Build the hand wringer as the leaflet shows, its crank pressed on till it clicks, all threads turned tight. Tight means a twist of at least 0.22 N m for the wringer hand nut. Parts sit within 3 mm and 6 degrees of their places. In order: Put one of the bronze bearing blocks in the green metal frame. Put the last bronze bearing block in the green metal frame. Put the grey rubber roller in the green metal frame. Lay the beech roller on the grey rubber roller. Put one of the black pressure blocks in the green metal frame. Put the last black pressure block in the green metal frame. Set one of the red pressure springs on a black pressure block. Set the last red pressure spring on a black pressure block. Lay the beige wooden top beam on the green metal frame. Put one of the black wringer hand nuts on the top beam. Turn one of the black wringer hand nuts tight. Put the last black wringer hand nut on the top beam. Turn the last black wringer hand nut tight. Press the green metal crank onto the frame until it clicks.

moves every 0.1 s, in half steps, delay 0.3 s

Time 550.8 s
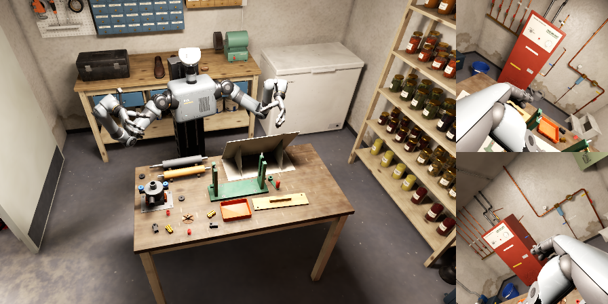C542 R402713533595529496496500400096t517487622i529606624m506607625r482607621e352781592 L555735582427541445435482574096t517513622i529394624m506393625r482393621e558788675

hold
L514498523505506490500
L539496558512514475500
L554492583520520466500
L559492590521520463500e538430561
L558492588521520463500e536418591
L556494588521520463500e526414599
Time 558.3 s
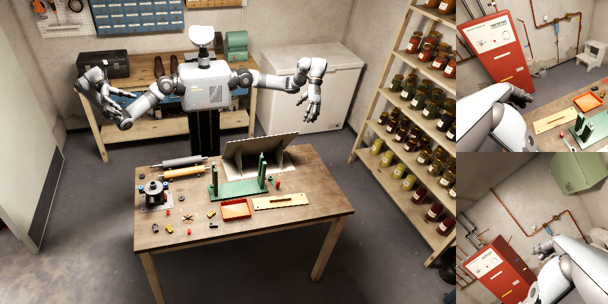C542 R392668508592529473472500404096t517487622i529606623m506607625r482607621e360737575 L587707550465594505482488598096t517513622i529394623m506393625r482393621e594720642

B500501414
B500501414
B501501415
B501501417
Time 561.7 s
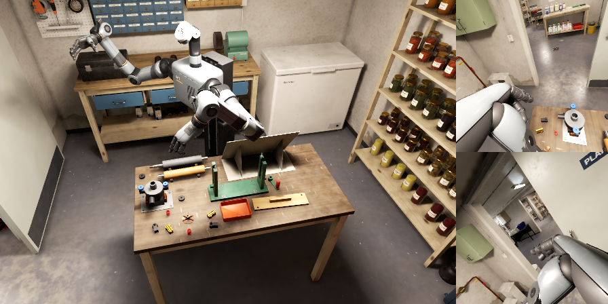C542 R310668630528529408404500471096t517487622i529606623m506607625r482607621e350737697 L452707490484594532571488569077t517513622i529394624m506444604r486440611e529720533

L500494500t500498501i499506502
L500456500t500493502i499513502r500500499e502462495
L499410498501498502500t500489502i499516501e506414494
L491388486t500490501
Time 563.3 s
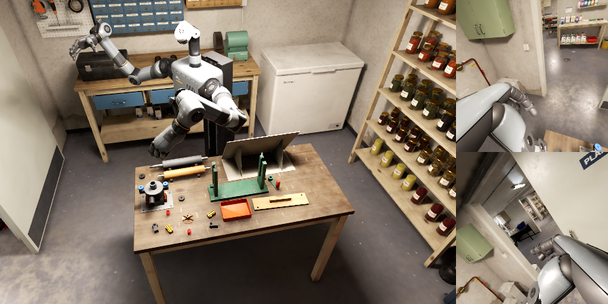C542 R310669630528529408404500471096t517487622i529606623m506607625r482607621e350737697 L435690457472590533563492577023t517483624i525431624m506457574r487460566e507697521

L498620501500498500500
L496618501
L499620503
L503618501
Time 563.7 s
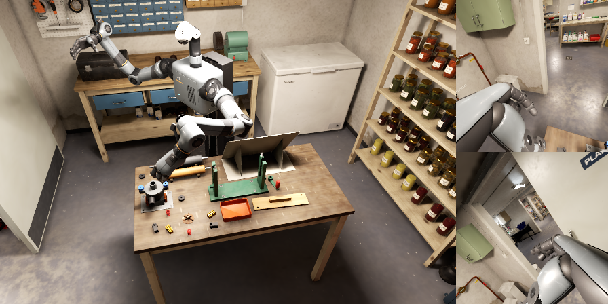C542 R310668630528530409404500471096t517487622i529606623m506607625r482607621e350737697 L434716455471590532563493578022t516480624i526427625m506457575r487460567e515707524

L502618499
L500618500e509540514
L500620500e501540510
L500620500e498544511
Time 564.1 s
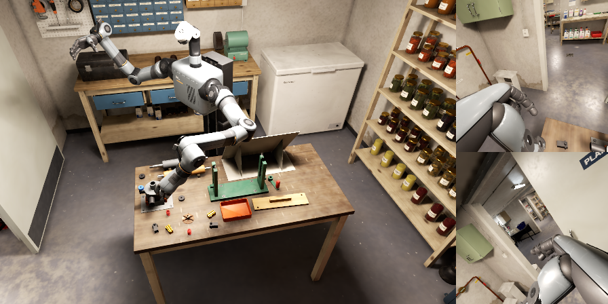C542 R310668630528529408404500471096t517487622i529606623m506607625r482607621e350737697 L433742455471590532562493578022t516480624i526427625m506457575r487460567e519716527

L501620502501498502500
L501618502
L502618499
L502616499
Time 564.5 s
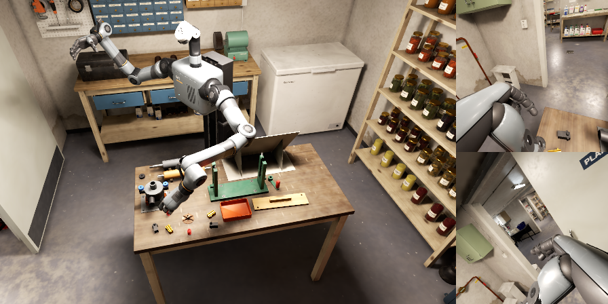C542 R310668630528529408404500471096t517487622i529606623m506607625r482607621e350737697 L433767455470590532562493578022t516480624i526427625m506457575r487460567e520726529

L500618500
L501600502
L501554502
L500514500
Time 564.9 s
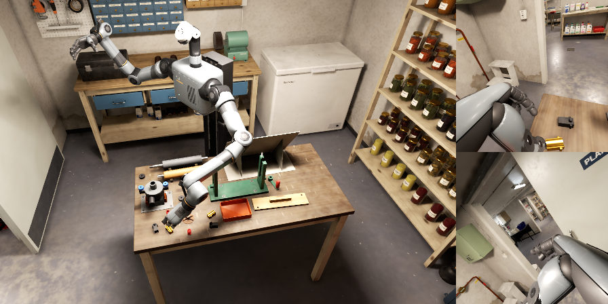C542 R310668630528529408404500471096t517487622i529606623m506607625r482607621e350737697 L434793455469590532562493578022t516480624i526427625m506457575r487460567e515737531

hold
hold
hold
L494522506
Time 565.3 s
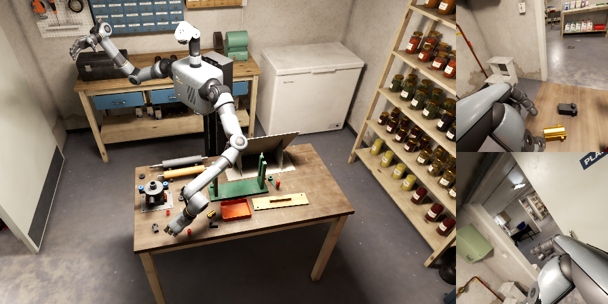C542 R310668630528530409404500471096t517487622i529606623m506607625r482607621e350737697 L433806455469590532562493578022t516480624i526427625m506457575r487460567e511742532

L488542513500498500500
L484548516
L488540513500498500500
L489534510
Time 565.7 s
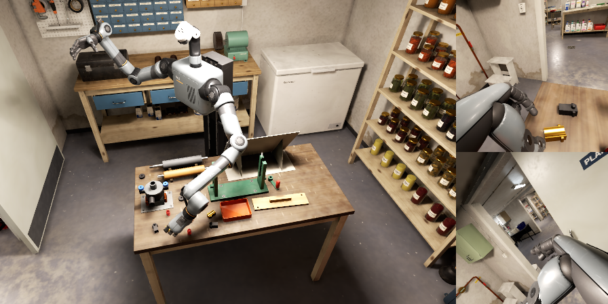C542 R310668630528529408404500471096t517487622i529606623m506607625r482607621e350737697 L433808455469590532562493579022t516480624i526427625m506457575r487460567e510743532

L494528506
L496516506
hold
hold
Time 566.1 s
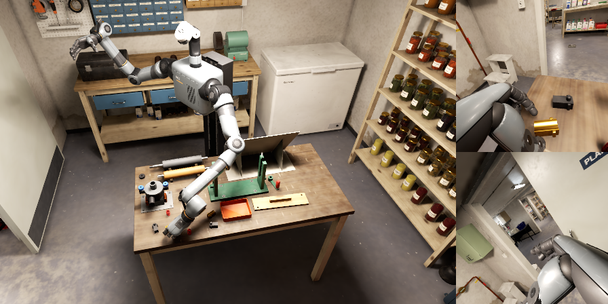C542 R310668630528529408404500471096t517487622i529606623m506607625r482607621e350737697 L430817458469590532560493579022t516480624i526427625m506457575r487460567e507747534

hold
Lt500494500i499506500
hold
Lt500494500i499506500
Lt500495500i499506500
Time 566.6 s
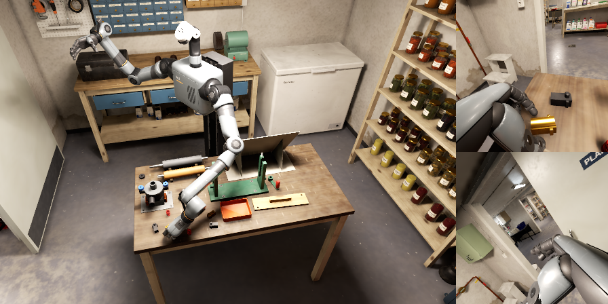C542 R310668630528529408404500471096t517487622i529606623m506607625r482607621e350737697 L429819459469590532560493579022t516480624i526427625m506457575r487460567e507748534

Lt500496500i499506500
Lt500496500i499506500
Lt500495500i499507500
Lt501495500i500502500
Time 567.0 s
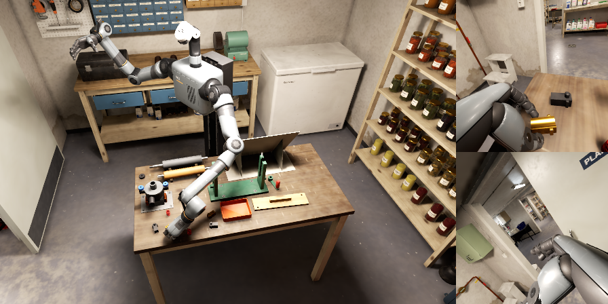C542 R310668630528529408404500471096t517487622i529606623m506607625r482607621e350737697 L429819459469590532560493579012t516474624i525434625m506457575r487460567e507748534

Lt501490497i499511496m500500498r500500499
Lt502480493i498521491m500500497r500500497
Lt504472488i498529485
Li498527486m500500497r500500497
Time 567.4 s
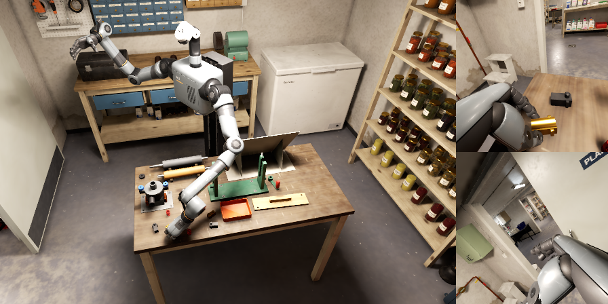C542 R310668630528529408404500471096t517487622i529606623m506607625r482607621e350737697 L429819459469590532560493579006t516471624i525439626m506457575r487460567e507748534

Lt506472489i498529485m500500497r500500497
Lm500500497r500500497
L502492499i498528486m500500497r500500497
L502478499
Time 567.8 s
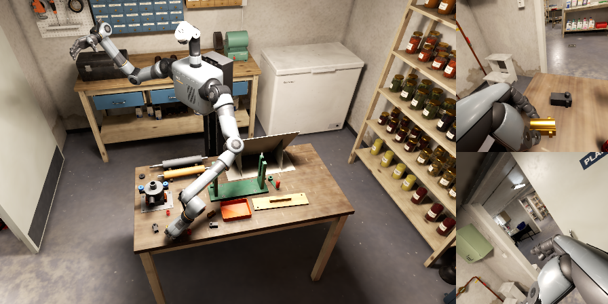C542 R310668630528529408404500471096t517487622i529606623m506607625r482607621e350737697 L429819459469590532560493579003t514468623i525441625m506456572r487460564e507748534

L499456498t510473489m500500497r500500497e521478493
L498436501
L500442500m500500497r500499498
L501470502
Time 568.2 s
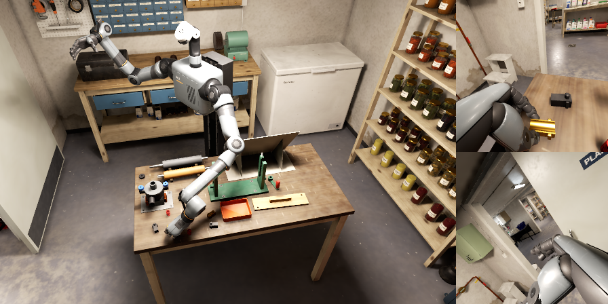C542 R310668630528529408404500471096t517487622i529606623m506607625r482607621e350737697 L430817459469590532560493579002t512468623i525441625m506456568r487460560e508747534

hold
Lt510472489m500499498r500499499
hold
L509486514500512500500
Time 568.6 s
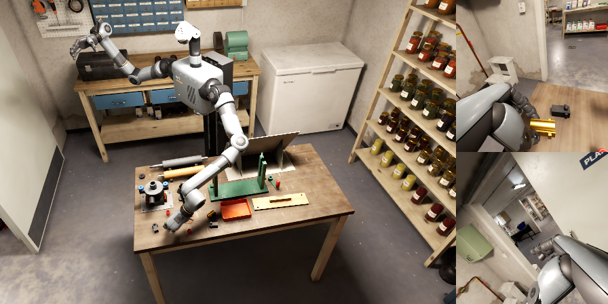C542 R310668630528529408404500471096t517487622i529606623m506607625r482607621e350737697 L430807459469590531560493579003t513468623i525441625m506456565r487459558e512743533

L526462538502536499500
L540444554502552499500
L542438559502558499500t511472489i498528486r500499500
L543440563504560499500
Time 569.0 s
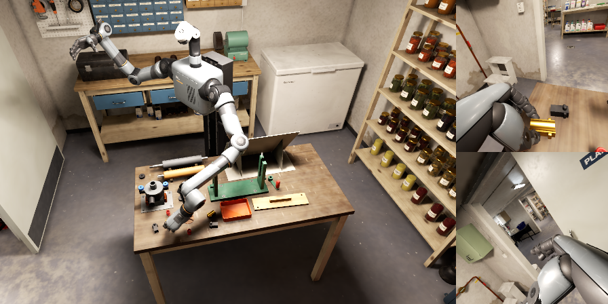C542 R310668630528530409404500471096t517487622i529606623m506607625r482607621e350737697 L430806460470590533563493577003t513468623i525441625m506455563r487458557e513742533

L541440562506560498500
L541442562506558498500
L541440564504558501500
L542440566504560501500
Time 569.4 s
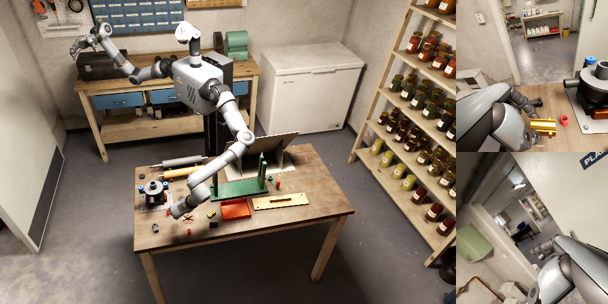C542 R310668630528529408404500471096t517487622i529606623m506607625r482607621e350737697 L439794473486590542588492547004t514468623i525441625m506455563r486457557e520736533

L542440566506560498500
L541440564505558496500e514464497
L541440564504558499500e513462495
L542442566504560499500
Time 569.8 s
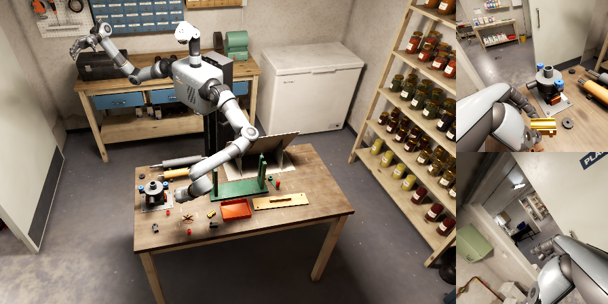C542 R310668630528529408404500471096t517487622i529606623m506607625r482607621e350737697 L449782486506589545599491506004t515468623i525441625m506455563r486457557e525730533

L543442568506560498500
L542440566505558496500e518452502
L542440566503558497500e515430499
L542442566504558499500e516414503
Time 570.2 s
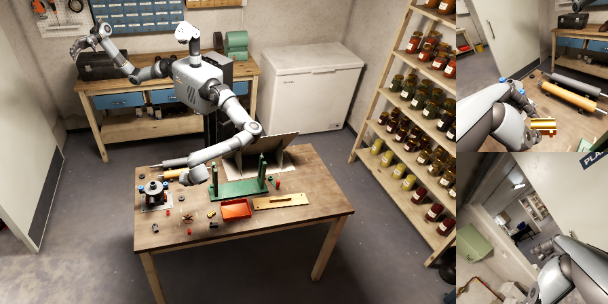C542 R310668630528529408404500471096t517487622i529606623m506607625r482607621e350737697 L458770500525588540593490464004t515468623i525441625m506455563r486457557e528723533

L541446568506556498500e513418508
L534468556505546496500e509454507
L522508533504528499500e506490504
L511528513502512499500
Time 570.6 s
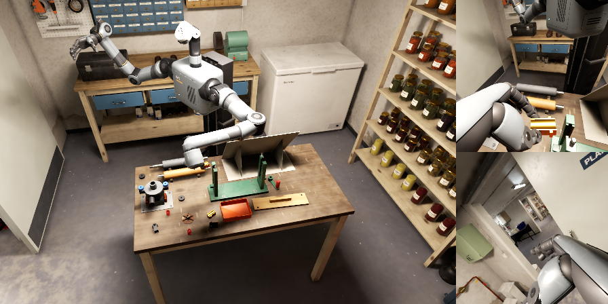C542 R310668630528529408404500471096t517487622i529606623m506607625r482607621e350737697 L467758513541587527569489428004t515468623i525441625m506455563r486457557e532709534

L503518503502504499500
L500502500
hold
Lt510472489i498529485
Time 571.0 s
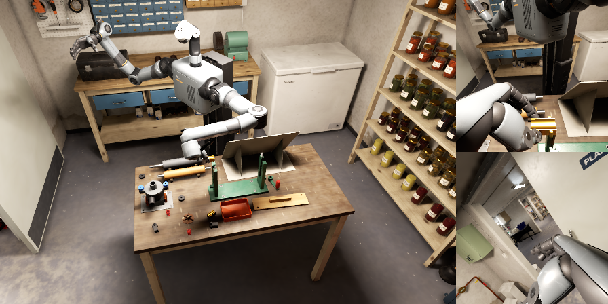C542 R310668631528529408404500471096t517487622i529606623m506607625r482607621e350737697 L473757521547586518550490414004t515468623i525441625m506455563r486457557e534704535

hold
L502500499
L509506495497498499500
L513512493493496498500
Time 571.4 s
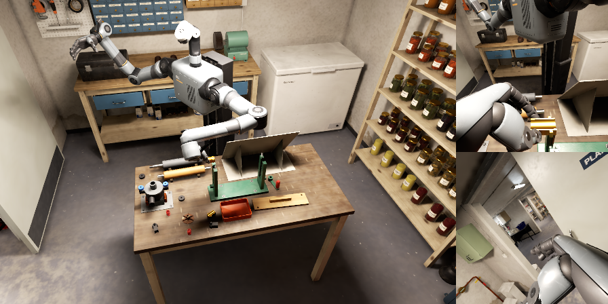C542 R310668630528529408404500471096t517487622i529606623m506607625r482607621e350737697 L473757521547586518550491414004t516469623i525441625m506455563r486457557e534704535

L509518497
L504524501
L500528500
L499526498
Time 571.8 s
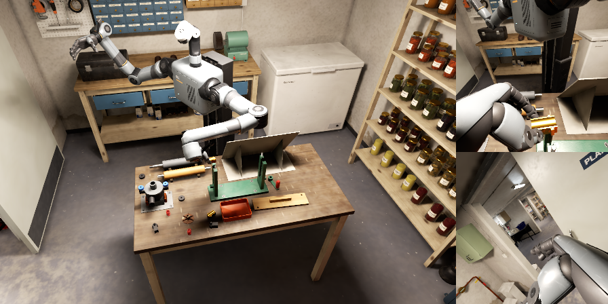C542 R310668630528530409404500471096t517487622i529606623m506607625r482607621e350737697 L474759520548586517551488415005t518469624i525441625m506455563r486457557e534702536

L499520498
L501518502
L501516502t506471488
L501514502
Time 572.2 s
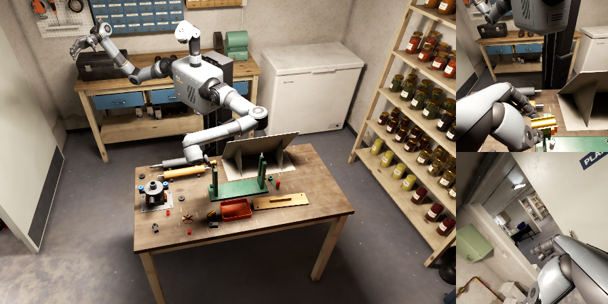C542 R310668630528529408404500471096t517487622i529606623m506607625r482607621e350737697 L475764520548586516551488415005t518469624i525441625m506455563r486457557e534706536

L498510501
hold
L501502502
hold
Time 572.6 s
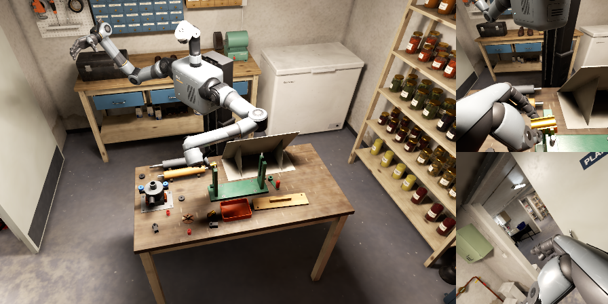C542 R310668630528529408404500471096t517487622i529606623m506607625r482607621e350737697 L475768520548586516551488415004t517469623i525441625m506455563r486457557e534708535

L501504502
L501522502
L503544501500500500500
L503554501
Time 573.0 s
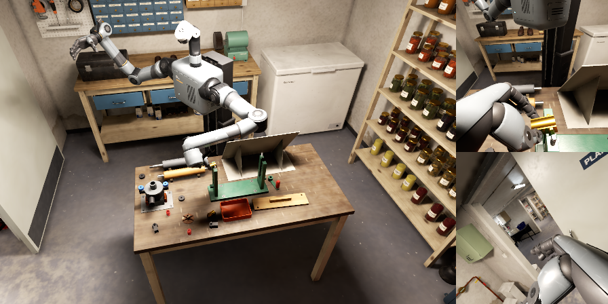C542 R310668630528529408404500471096t517487622i529606623m506607625r482607621e350737697 L474768520548586516551487415004t517469623i525441625m506455563r486457557e534708535

L502556499
L497560499
L497566499t504471488i498527486
L497556497t501480491i499517491
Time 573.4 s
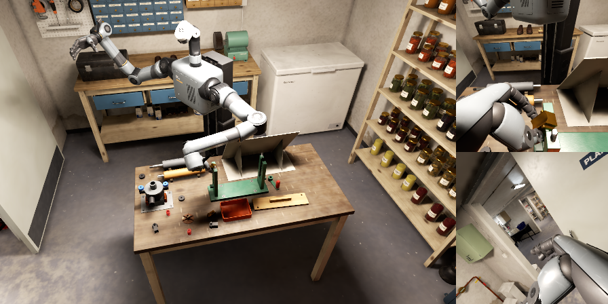C542 R310668631528529408404500471096t517487622i529606623m506607625r482607621e350737697 L475775521549586516551487415005t518470624i525441625m506455563r486457557e534713535

L500552500
L503550503t499502503i501495504m500501512r500503510
L503550501t500501503i501496504
L500540500t500500502i500498503
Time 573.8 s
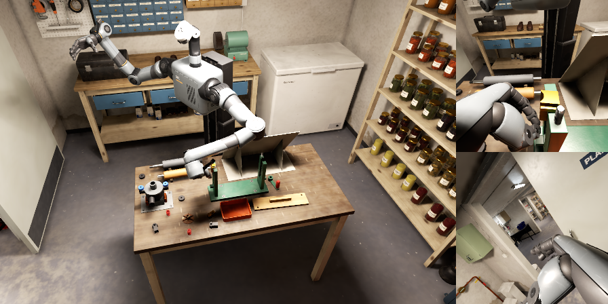C542 R310669630528530409404500471096t517487622i529606623m506607625r482607621e350737697 L474788520548586517551488415000t518460621i524451621m506455563r486457557e532721536

L499528498t500496500i500502500
L500516500t501487496i499513495m500500499r500500499
Lt503477491i498523489m500500497r500500497
Lt503481492i499519490
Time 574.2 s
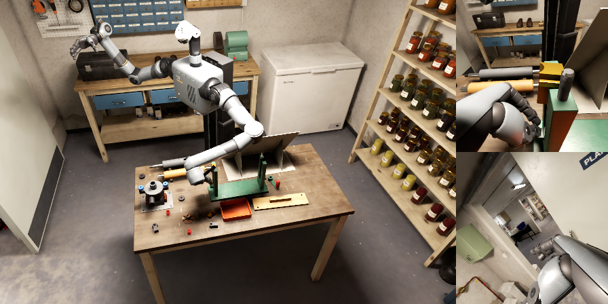C542 R310668630527529408404500471096t517487622i529606623m506607625r482607621e350737697 L475798520548586516551487415000t517462624i524447625m506457574r487460566e531727536

L500500500t502490497i499510496m500500497r500500497
Lt502499499i500501499m500500497r500500497
L500500500t502500499m500500497r500500497
Li500502499m500500497r500500497
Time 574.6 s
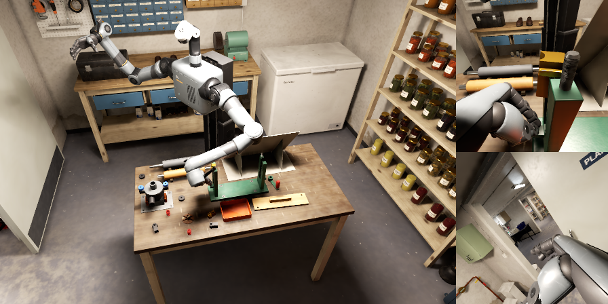C542 R310668630528529408404500471096t517487622i529606623m506607625r482607621e350737697 L475800521548586516551487415000t515457623i524451624m506456573r487460564e530728536

Lr500499499
hold
hold
hold
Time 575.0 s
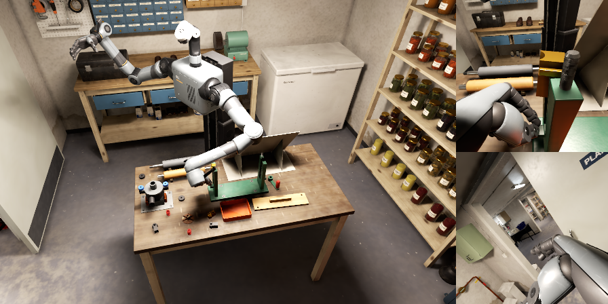C542 R310668630528529408404500471096t517487622i529606623m506607625r482607621e350737697 L475800520548586516551487415000t515459622i524449624m506456569r487460561e530728536

Lm500500501
Lr500500501
hold
hold
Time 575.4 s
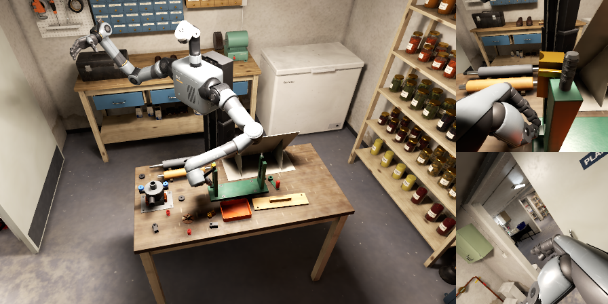C542 R310668630528529408404500471096t517487622i529606623m506607625r482607621e350737697 L475800520548586516551487415000t515460622i524449625m506456568r487459560e530728536

hold
hold
hold
hold
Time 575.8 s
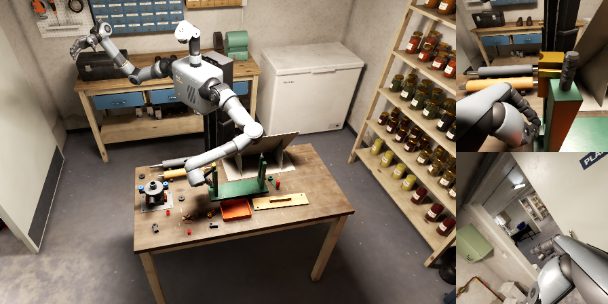C542 R310668630528529408404500471096t517487622i529606623m506607625r482607621e350737697 L475800521548586516551487415000t515460622i524449625m506456569r487459561e530728536

hold
hold
hold
hold
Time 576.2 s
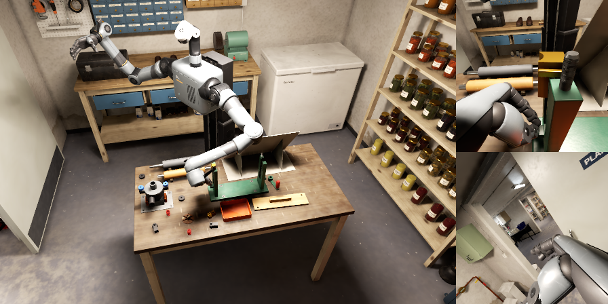C542 R310668630528529408404500471096t517487622i529606623m506607625r482607621e350737697 L475800520548586516551487415000t515460622i524449625m506456569r487459561e530728536

hold
hold
hold
hold
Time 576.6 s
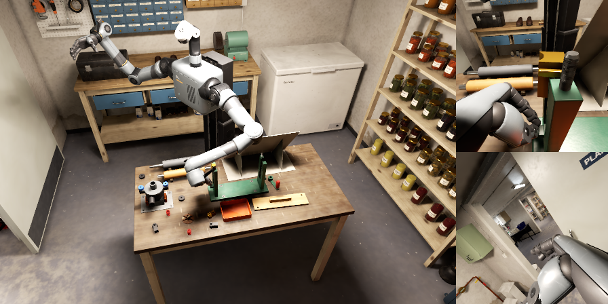C542 R310668630528529408404500471096t517487622i529606623m506607625r482607621e350737697 L475800520548586516551487415000t515460622i524449625m506456569r487459561e530728536

hold
hold
hold
hold
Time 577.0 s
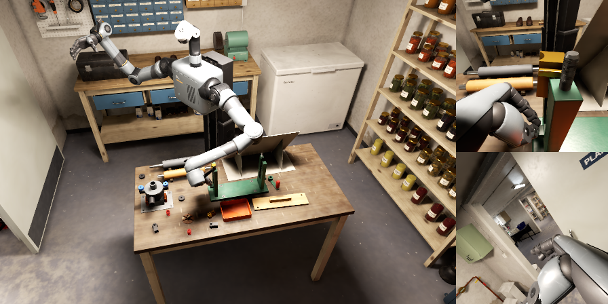C542 R310668630528529408404500471096t517487622i529606623m506607625r482607621e350737697 L475800520548586516551487415000t515460622i524449625m506456569r487459561e530728536

hold
hold
hold
hold
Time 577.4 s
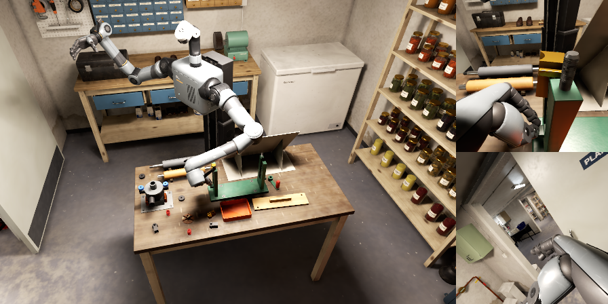C542 R310668630528529408404500471096t517487622i529606623m506607625r482607621e350737697 L475800520548586516551487415000t515460622i524449625m506456569r487459561e530728536

hold
hold
hold
hold
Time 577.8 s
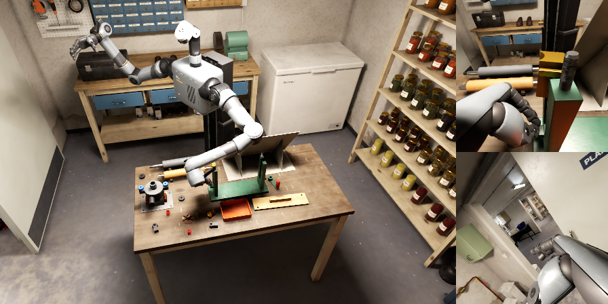C542 R310668630528529408404500471096t517487622i529606623m506607625r482607621e350737697 L475800520548586516551487415000t515460622i524449625m506456569r487459561e530728536

hold
hold
hold
hold
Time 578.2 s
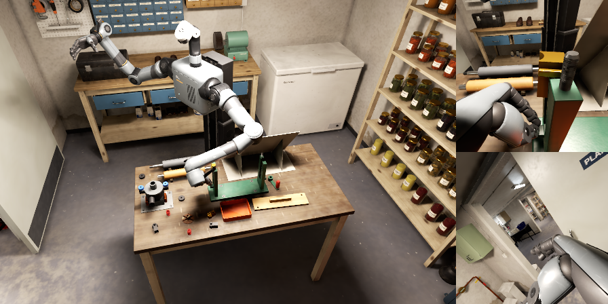C542 R310668630528529408404500471096t517487622i529606623m506607625r482607621e350737697 L475800520548586516551487415000t515460622i524449625m506456569r487459561e530728536

hold
hold
Le497480491
Le490454478
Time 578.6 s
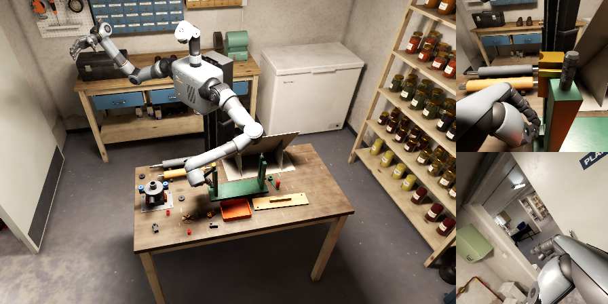C542 R310668630528529408404500471096t517487622i529606623m506607625r482607621e350737697 L475800520548586516551487415000t515460622i524449625m506456569r487459561e530728536

Le487440475
Le486446479
Le483452481
Le481454481
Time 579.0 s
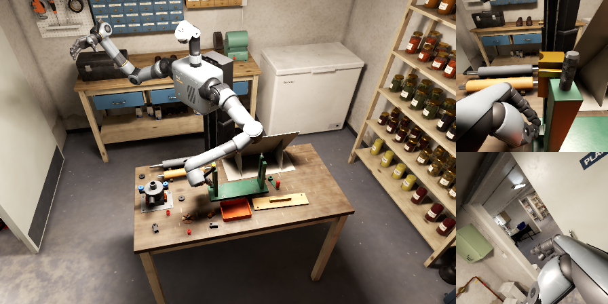C542 R310668630528529408404500471096t517487622i529606623m506607625r482607621e350737697 L475800521548586516551487415000t515460622i524449625m506456569r487459561e529723534

Le482460485
Le483464487
Li500502499e481468488
Le481472488
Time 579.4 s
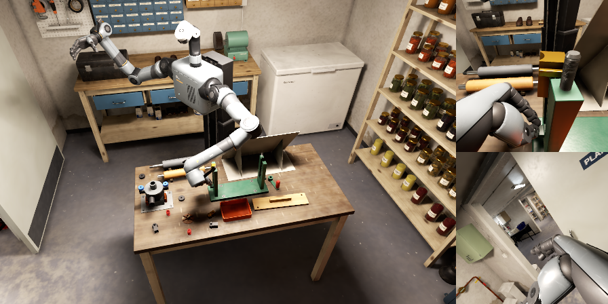C542 R310668630527529408404500471096t517487622i529606623m506607625r482607621e350737697 L475800521548586516551487415000t515460622i524449625m506456569r487459561e526712530

Le480474490
Le480476490
Le482478491
Le480474492
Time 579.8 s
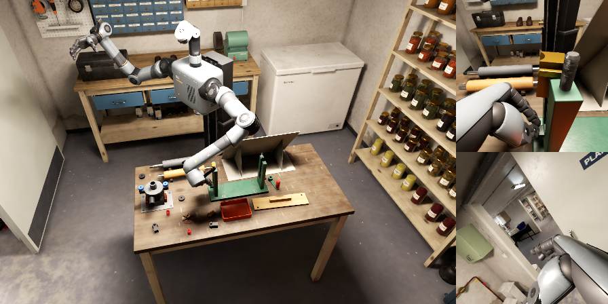C542 R310668630528529408404500471096t517487622i529606623m506607625r482607621e350737697 L475800520548586516551487415000t515460622i524449624m506456569r487459561e522705527

Le478478491
Le478476493
L498500501e476478491
Le477476493
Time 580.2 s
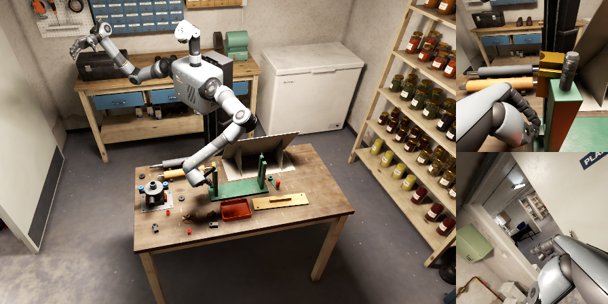C542 R310668630528529408404500471096t517487622i529606623m506607625r482607621e350737697 L475800521548586516551487415000t515459622i524449624m506456569r487459561e518700525

L500500500e479480495
hold
hold
hold
